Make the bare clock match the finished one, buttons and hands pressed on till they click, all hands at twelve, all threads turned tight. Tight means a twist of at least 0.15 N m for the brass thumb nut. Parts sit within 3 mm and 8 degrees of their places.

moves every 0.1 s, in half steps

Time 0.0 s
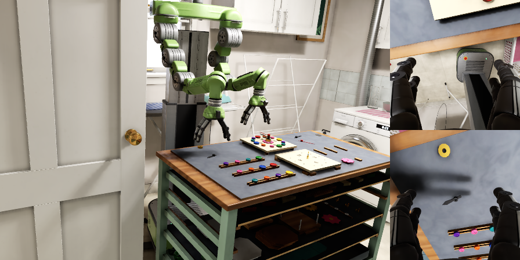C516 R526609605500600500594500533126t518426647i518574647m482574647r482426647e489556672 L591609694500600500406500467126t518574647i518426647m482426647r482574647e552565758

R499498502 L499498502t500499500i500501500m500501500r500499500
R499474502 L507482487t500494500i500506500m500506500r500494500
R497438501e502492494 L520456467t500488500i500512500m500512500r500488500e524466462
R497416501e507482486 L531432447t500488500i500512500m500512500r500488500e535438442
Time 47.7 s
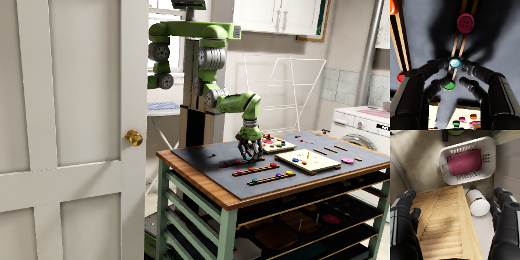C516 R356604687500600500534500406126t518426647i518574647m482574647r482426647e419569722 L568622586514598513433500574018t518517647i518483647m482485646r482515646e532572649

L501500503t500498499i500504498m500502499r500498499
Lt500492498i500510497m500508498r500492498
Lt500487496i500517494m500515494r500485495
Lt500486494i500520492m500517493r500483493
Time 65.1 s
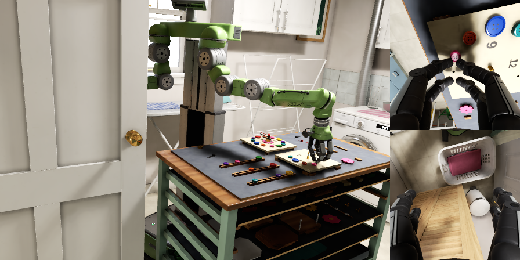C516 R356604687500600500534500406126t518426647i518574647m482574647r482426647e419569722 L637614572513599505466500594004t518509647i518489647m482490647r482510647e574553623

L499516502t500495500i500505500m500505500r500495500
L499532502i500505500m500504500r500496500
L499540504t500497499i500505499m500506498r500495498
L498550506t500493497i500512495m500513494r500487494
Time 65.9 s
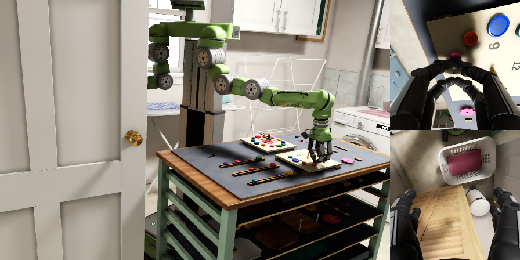C516 R356605687500600499534499406126t518426647i518574647m482574647r482426647e419569722 L637616572513599503466502594000t518504645i518493645m482495647r482505646e575554623

L497518501i500517493m500518491r500483491
L493490502t500498498i500508496m500508494r500492494
L468470501503498499500t500514501i500491500m500490499r500510499
L436456501501494496500t500524501i500479501m500477500r500523500
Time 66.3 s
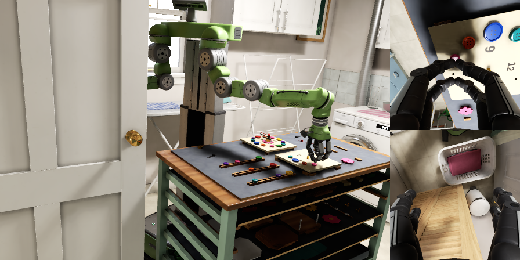C516 R357604686499600500534500406126t518426647i518574647m482574647r482426647e419569722 L634613571512599504465500594003t518510645i518491645m482492645r482508645e573554624

L401466504501490496500t500523501i500477501m500477501r500523501
L380484504501486498500i500483501
L372502504503484499500
L373506500503484499500
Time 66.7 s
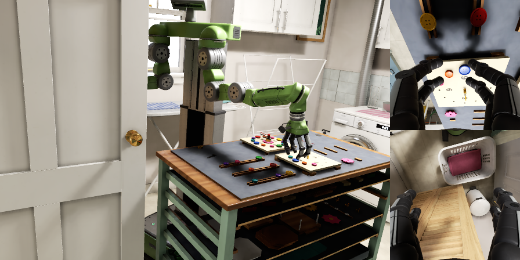C516 R356605687500600500534500406126t518426647i518574647m482574647r482426647e419569722 L609610572515599506456501590042t518530646i518471646m482471646r482529646e558559629

L375508499502482501500e429518522
L374508498502482501500
L373506500502482501500
L370504501502482501500
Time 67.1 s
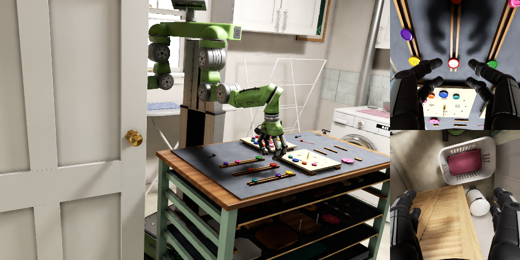C516 R357604686500600500534500406126t518426647i518574647m482574647r482426647e419569722 L584612571515598509445501584043t518530646i518471646m482471646r482529646e543562634

L370504503502482501500e445506517
Re498498499 L368506501502484501500e449518512
L371506499502484501500
L377508499502486501500
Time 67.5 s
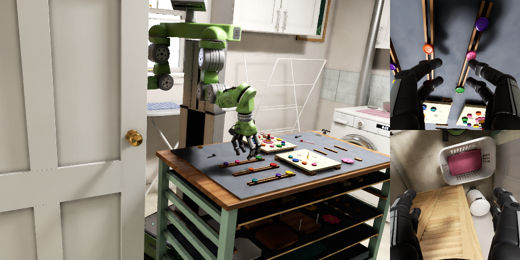C516 R356604687500600500534500406126t518426647i518574647m482574647r482426647e419569723 L557613571515598511436501577043t518530646i518471646m482471646r482529646e532564638

L396512500502490501500
L419514501502494501500
L453508501501496503500
hold
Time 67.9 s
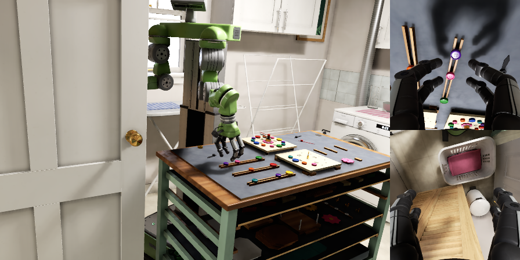C516 R356605687500600500534500406126t518426647i518574647m482574647r482426647e419569723 L543615570514598513433500574043t518530646i518471646m482471646r482529646e526562639

L499498502
hold
L501502503t500498500i500502500m500502500r500498500
L499518502t500492500i500508500m500508500r500492500
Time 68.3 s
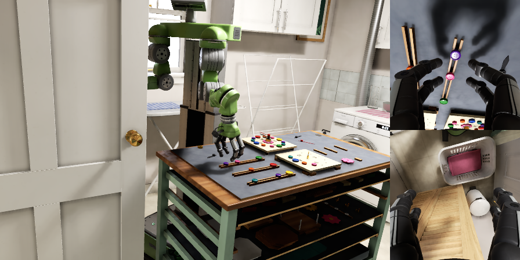C516 R356604687500600500534500406126t518426647i518574647m482574647r482426647e419569723 L543616570514598513433500574042t518529646i518471646m482471646r482529646e526562639

L499534504500498500500t500489500i500511500m500512500r500489500
L499534504t500489500i500511500m500512500r500489500
L501522503t500492500i500508500
Lt500497499i500506498m500505498r500494498
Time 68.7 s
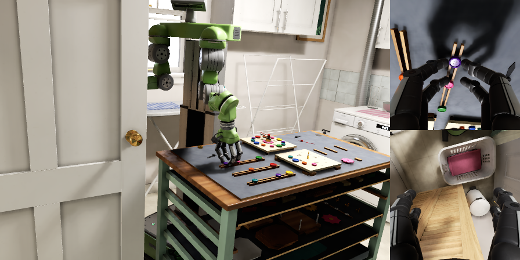C516 R356604687500600500534500406126t518426647i518574647m482574647r482426647e419569723 L543622571514598513432499574019t518517646i518482646m482483646r482517646e526565639

L501502503t500501500i500501500m500501500r500499500
Lt500499500i500501500m500501500
Lt500494498i500507498m500507498r500494498
Lt500489496i500514495m500514495r500486495
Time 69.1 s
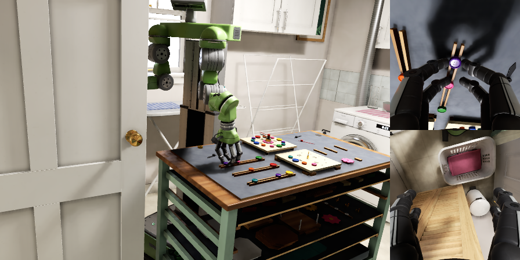C516 R356604687500600500534500406126t518426647i518574647m482574647r482426647e419569723 L543622571514598513432500574017t518516646i518483646m482487645r482514645e526566639

Lt500487495i500518492m500517493r500483493
Li500518493m500512495r500488495e500526500
Le500526500
hold
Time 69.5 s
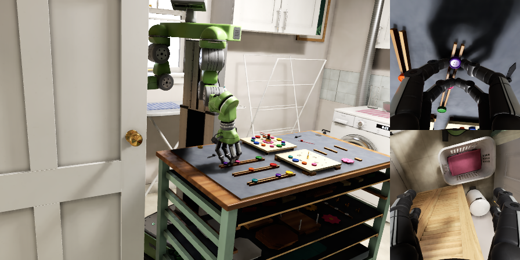C516 R356604687500600500534500406126t518426647i518574647m482574647r482426647e419569723 L543622571514598513432500573015t518516646i518484646m482495642r482507642e526568639

hold
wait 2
L501494503
L501490503e499504497
L499486502e499502497
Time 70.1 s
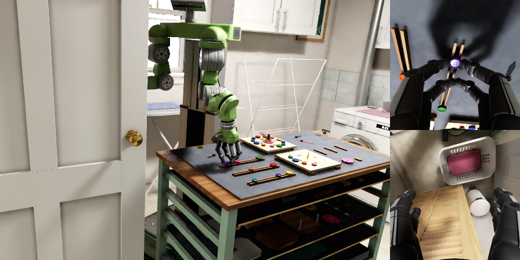C516 R356604687500600500534500406126t518426647i518574647m482574647r482426647e419569723 L543621571514598513432500573015t518516646i518484646m482495642r482507642e526568639

L501482503e499496497
L499472502e499488497
L505470504e501490498
L529470514e509496503
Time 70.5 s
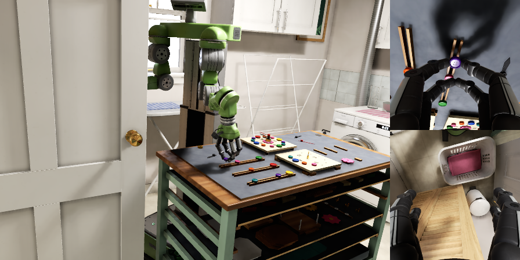C516 R356604687500600500534500406126t518426647i518574647m482574647r482426647e419569723 L543616571514598513432500574015t518516646i518484646m482495642r482507642e527567639

L560478527e517502512
Re498498499 L592486539e527510520
L611492547
L618494550
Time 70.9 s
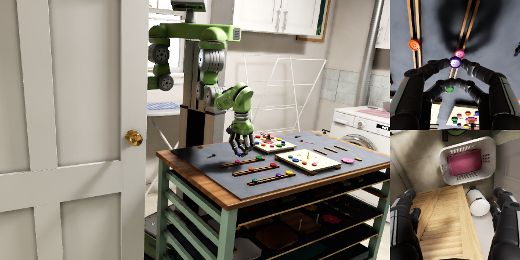C516 R356605687500600500534500406126t518426647i518574647m482574647r482426647e419569723 L560613578513598513432500573015t518516646i518484646m482495642r482507642e532568642

L618496550
L618496550
L618496550
L618496550
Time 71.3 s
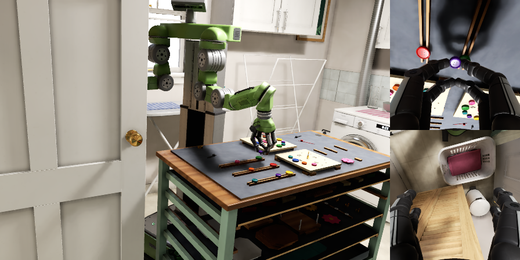C516 R356604687500600500534500406126t518426647i518574647m482574647r482426647e419569723 L584612588513598513432499573015t518516646i518484646m482495642r482507642e540570645

L620496551
L618496550
L614498549
L594504541
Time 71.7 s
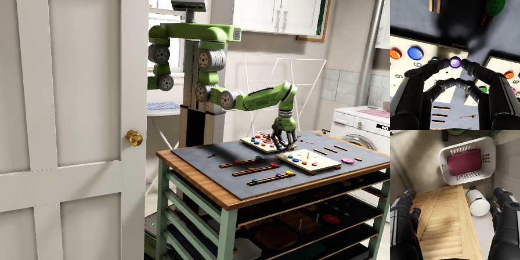C516 R356604687500600500534500406126t518426647i518574647m482574647r482426647e419569723 L609612598513598513432499573015t518516646i518484646m482495642r482507642e551571644

L568508530499502497500
L535506516
L513502507
hold
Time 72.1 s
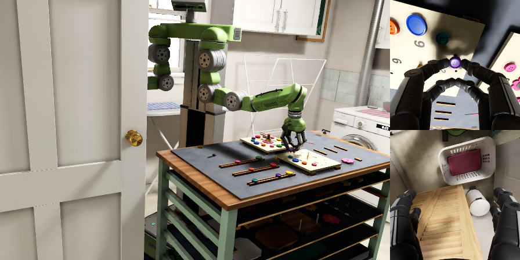C516 R357604687500600500534500406126t518426647i518574647m482574647r482426647e419569722 L618614602513598513433500574015t518516646i518484646m482495642r482507642e555572644

hold
hold
hold
L499504502
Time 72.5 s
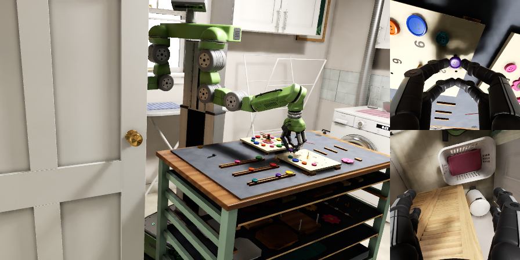C516 R356604686500600500534500406126t518426647i518574647m482574647r482426647e419569722 L618614601514598512433500574015t518516646i518484646m482495642r482507642e555572644

L497508501
L497510503499500502500
L499508504
L501506503
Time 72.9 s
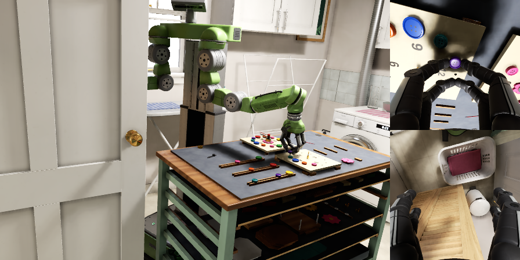C516 R356604686500600500534500406126t518426647i518574647m482574647r482426647e419569722 L618616601513598512433499574015t518516646i518484646m482495642r482507642e555573645

L501504503
L501504503
L501504504
hold
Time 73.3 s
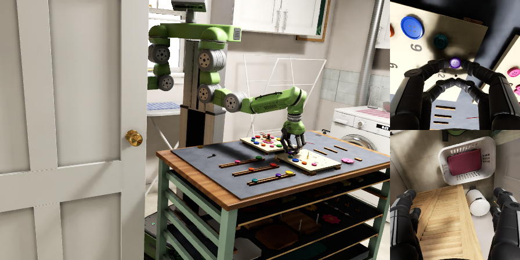C516 R356604686500600500534500406126t518426647i518574647m482574647r482426647e419569722 L618617601513598512433500574015t518516646i518484646m482495642r482507642e555574645

hold
L499498502
hold
Lt500491497i500513495m500505498r500494498
Lt500497499i500505498m500502499r500498499
Lt500501500i500499500m500499500r500501500
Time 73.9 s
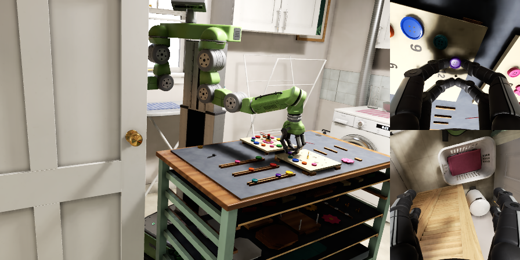C516 R356604686500600500534500406126t518426647i518574647m482574647r482426647e419569722 L618617601513598512433500574016t518516646i518484646m482494643r482507643e555574645

Lt500501500m500499500r500501500
L499496502t500502500i500498500m500498500r500502500
L499490502t500502500i500498500m500498500r500502500
L501486504i500498500m500498500r500502500
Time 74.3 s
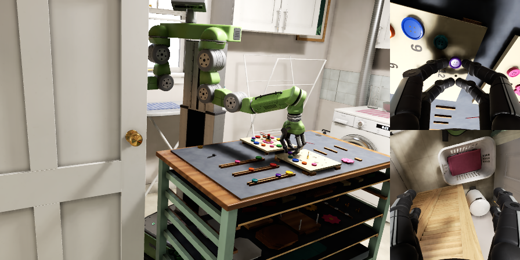C516 R356604686500600500534500406126t518426647i518574647m482574647r482426647e419569722 L618617601513598512433500574021t518518646i518482646m482492643r482509643e555573644

L504482508497500503500m500495501r500505501
L506482508494500506500m500492502r500507502
L504486506t500501500m500491503r500508503
Li500499500m500492502r500507502
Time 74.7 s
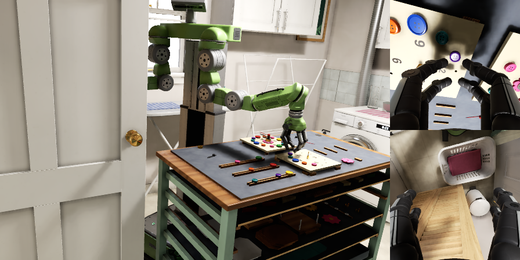C516 R356604687500600500534500406126t518426647i518574647m482574647r482426647e419569722 L619613602510599509433500574023t518519646i518480646m482486645r482515645e556571645

Lm500494502r500505502
hold
hold
hold
Lt500496500i500504500m500505500r500495500
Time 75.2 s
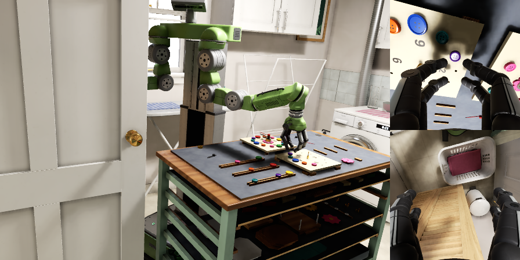C516 R356604686500600500534500406126t518426647i518574647m482574647r482426647e419569722 L619613602510599510433500574025t518520646i518480646m482480646r482520646e556571645

L499502502
Lt500496500
L501502504t500496500i500504500m500505500r500495500
L501500504t500496500i500504500m500505500r500495500
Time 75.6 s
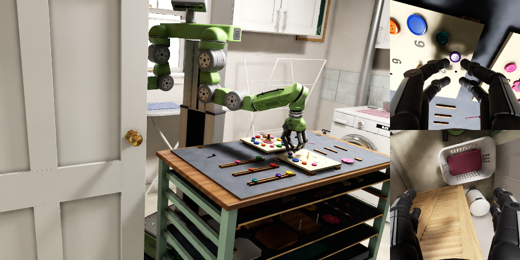C516 R356604686500600500534500406126t518426647i518574647m482574647r482426647e419569722 L619614602510599510433500574016t518516646i518484646m482485646r482515646e556571645

Lt500496500i500504500
L499500502t500496500i500504500m500505500r500495500
L499504502t500496500i500504500m500505500r500495500
L499518502t500496500i500504500m500505500r500495500
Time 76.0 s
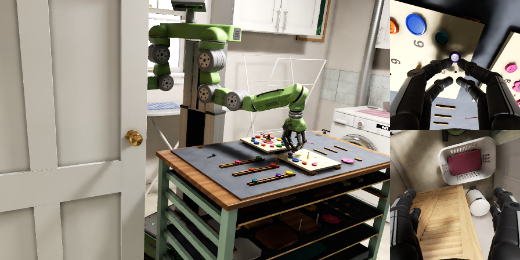C516 R356604687500600500534500406126t518426647i518574647m482574647r482426647e419569722 L619615602510599510433500574006t518510646i518488646m482491647r482509647e556572645

L501532503t500496500i500504500m500505500r500495500
L499540504t500498500i500503501m500504500
L499548504t501500500
L499548504i500501502
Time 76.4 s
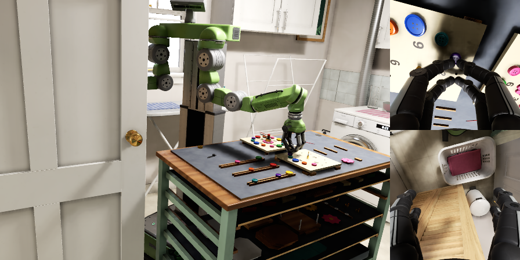C516 R356605687500600499534499406126t518426647i518574647m482574647r482426647e419569722 L619616602511599507433502574001t518509646i518492645m482493647r482507647e556573645

hold
Lt500501500
L499548504
L499544504t500502501i500494503m500494499r500505499
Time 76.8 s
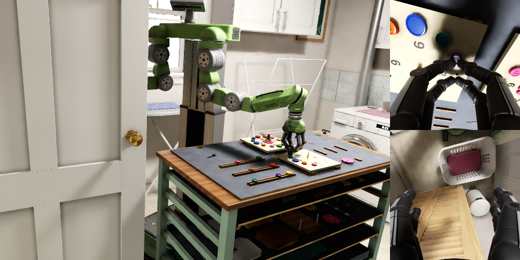C516 R356605687500600500534500406126t518426647i518574647m482574647r482426647e419569722 L619616602511599506433503574001t518511646i518494644m482493648r482507648e556573645

L498528506t500508501i500486503m500489499r500511499
L496508505t501515501i500478503m500484499r500516499
L493492502506502500500t501525501i500469503m500481500r500519500
L486476497503504499500t500524500i500463503m500482500r500518500
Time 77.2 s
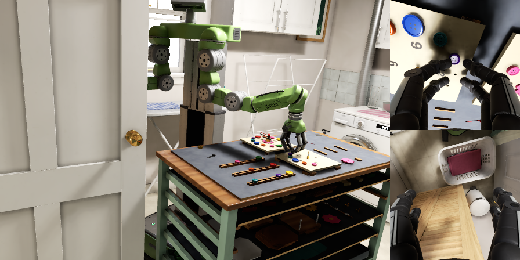C516 R356605687500600500534500406126t518426647i518574647m482574647r482426647e419569722 L618616602510599509433500574028t519524646i518480645m482480646r482521646e556572646

L474468495503508497500t500511500i500477501
L460470494501512496500t500501500i500497500
L448482490501516498500i500507500
L441494488503520499500
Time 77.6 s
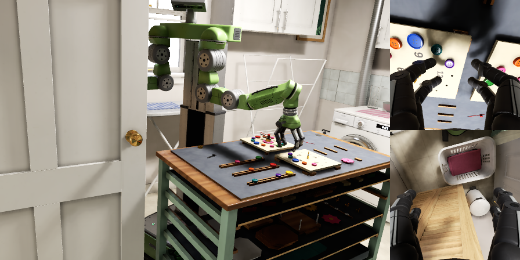C516 R356604687500600500534500406126t518426647i518574647m482574647r482426647e419569722 L611611600513599509439501579056t519534646i518462647m482467647r482533647e551571647

L434504483503522499500i500505500
L432508483503522499500e459518513
L432510483503524499500e461520514
Re500498500 L431510484501522498500e464518513
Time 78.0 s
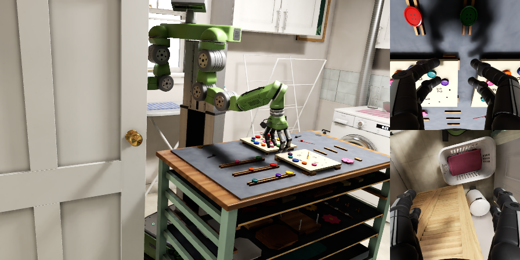C516 R356605686500600500534500406126t518426647i518574647m482574647r482426647e419569722 L597612596516598508453500588051t519533646i518466647m482467647r482533647e542574649

Re500496500 L437510486500518500500e468514512
L447510488500516500500
L456512491500512500500
L463514491500508500500
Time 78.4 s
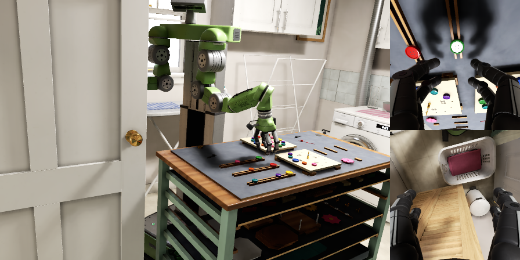C516 R356604687500600500534500406126t518426647i518574647m482574647r482426647e419569723 L585614593518598506464500593051t519533646i518467647m482467647r482533647e536577652

L478508497
L494502500
hold
L501500503
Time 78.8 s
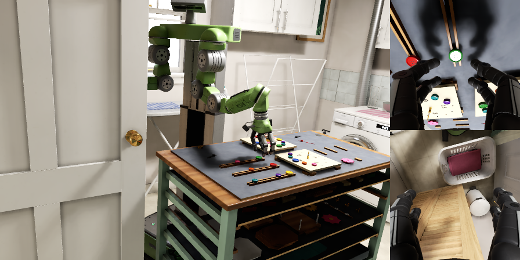C516 R356604687500600500534500406126t518426647i518574647m482574647r482426647e419569723 L582616592518598506465500594051t519533646i518467647m482467647r482533647e535578652

hold
hold
L501518503500502500500t500495500i500506500m500505500r500495500
L501534504t500489500i500511500m500511500r500489500
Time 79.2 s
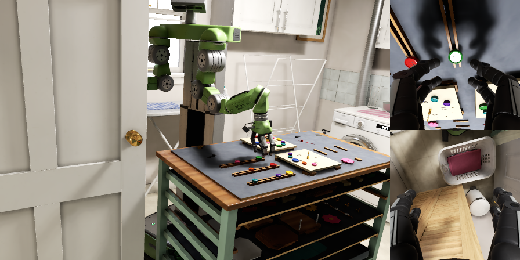C516 R356604687500600500534500406126t518426647i518574647m482574647r482426647e419569723 L582618592518598506466500594046t519531646i518469647m482469647r482531647e535578652

L501534504t500489500i500512500m500512500r500488500
L501522503t500489500i500512500m500512500r500488500
Lt500498500i500504499m500504499r500496499
L499502502500500500500t500494498i500510497m500509497r500491497
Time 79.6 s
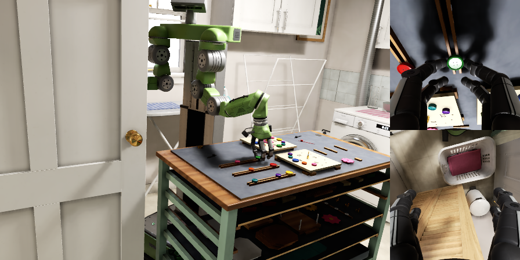C516 R356604687500600500534500406126t518426647i518574647m482574647r482426647e419569723 L582622592518598506466500594026t519521647i518479646m482481646r482519646e535581653

Lt500489496i500516494m500515494r500485494
Lt500487495i500517494m500516494r500484494
Lt500488496i500517494m500512496r500488496
Lt500487496i500518494
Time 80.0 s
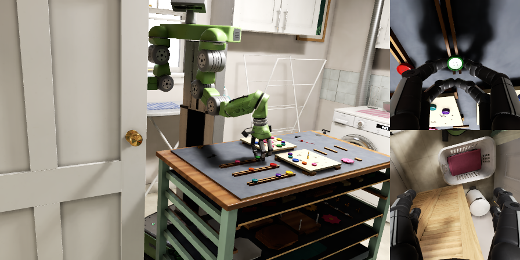C516 R356604687500600500534500406126t518426647i518574647m482574647r482426647e419569723 L582622592518598506466500594022t519519646i518481646m482494641r482506641e535581653

hold
hold
hold
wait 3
L501494503
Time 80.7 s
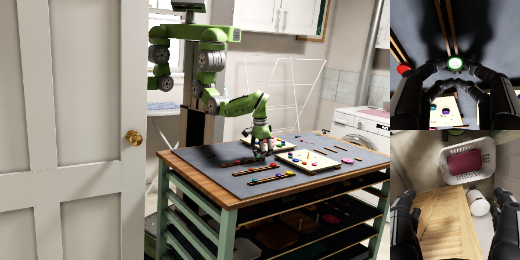C516 R356604687500600500534500406126t518426647i518574647m482574647r482426647e419569723 L582622592518598506466500594022t519519646i518481646m482494642r482506642e535581653

L501490503
L502486501
L499482502
L499474502
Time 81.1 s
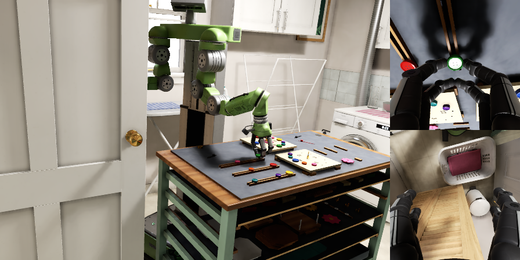C516 R356604687500600500534500406126t518426647i518574647m482574647r482426647e419569723 L582619592518598506466500594022t519519646i518481646m482494642r482506642e535580653

L501466498
L500454481499500504500
L498442457496500511500
L496432433493500519500
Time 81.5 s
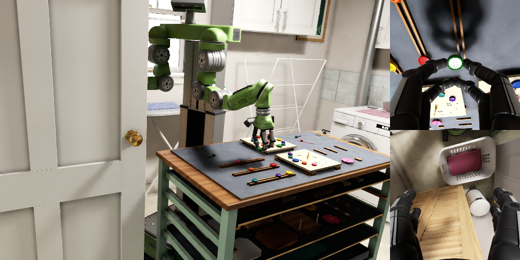C516 R356605687500600500534500406126t518426647i518574647m482574647r482426647e419569723 L582609586513599505466500594022t519519646i518481646m482494642r482506642e537573648

L496428420492500523500
L496436427493500521500
L496452446495500515500
L497472473
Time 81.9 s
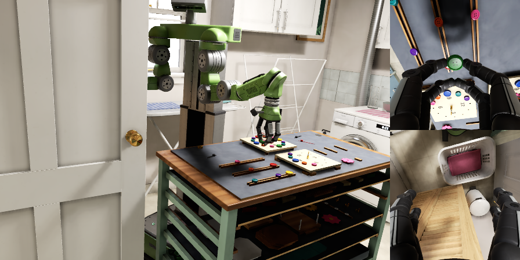C516 R357604686500600500534500406126t518426647i518574647m482574647r482426647e419569723 L580598572500600502466499594022t519519646i518481646m482494642r482506642e544558636

hold
hold
hold
L501500503498500499500
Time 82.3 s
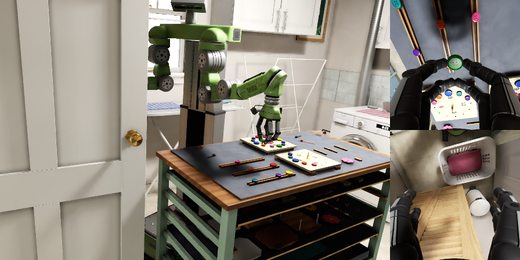C516 R356604687500600500534500406126t518426647i518574647m482574647r482426647e419569723 L580597572500600501466499594022t519519646i518481646m482494642r482506642e544557636

R502510501e498498499 L502510501e501518498
R501524503e498526499 L499522502e501530498
R501532503e499528497 L499532502e501536498
R499528504e498534499 L499526504e500528500
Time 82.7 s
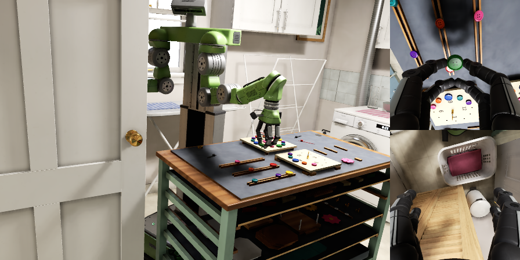C516 R357609686500600500534500406126t518426647i518574647m482574647r482426647e419572723 L580602572500600500466500594022t519519646i518481646m482494642r482506642e544563635

R499512502e498518499 L501510503
Re496512499
Re498500499 Le500498500
hold
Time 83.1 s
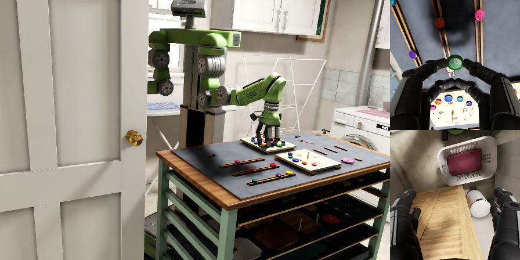C516 R357610686500600500534500406126t518426647i518574647m482574647r482426647e419575723 L580603572500600500466500594022t519519646i518481646m482494642r482506642e545564635

hold
L533504503501500498500
L570508505501500496500
L602512506502500494500e544492484
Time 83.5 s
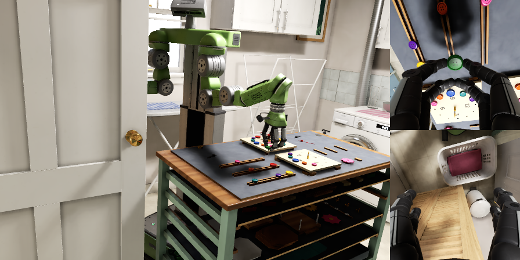C516 R356611686500600500534500406126t518426647i518574647m482574647r482426647e419575723 L589604572502600501466499594022t519519646i518481646m482494642r482506642e548564634

R501498503 L614516506503500492500
L623516507502500488500
L622516509503500486500
L620512508503500486500
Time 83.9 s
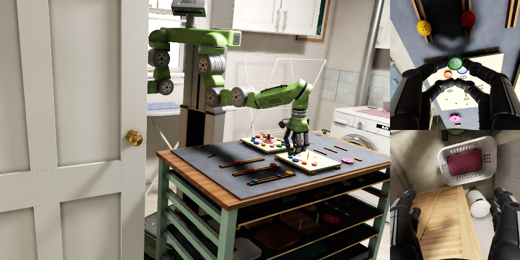C516 R357610686500600500534500406126t518426647i518574647m482574647r482426647e419575723 L615608573508600504466499594022t519519646i518481646m482494642r482506642e560563629

L620512508503500486500
L621514506503500486500
L618516507500500487500
L597518507500500489500
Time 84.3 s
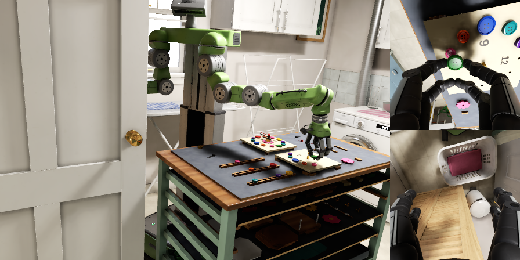C516 R357610686500600500534500406126t518426647i518574647m482574647r482426647e419575723 L639612574515599507465499594022t519519646i518481646m482494642r482506642e573560624

L568518507
L535512504499502496500
hold
hold
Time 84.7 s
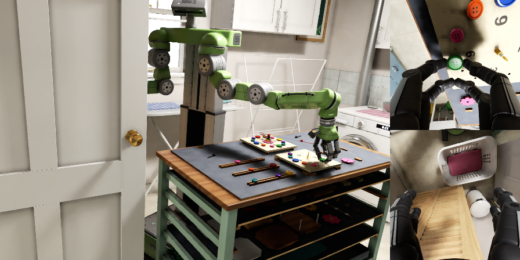C516 R356610687500600500534500406126t518426647i518574647m482574647r482426647e419575723 L646614574517598507466499594022t519519646i518481646m482494642r482506642e578558623

hold
L501504503497500501500
L501508503497500503500
L501510503
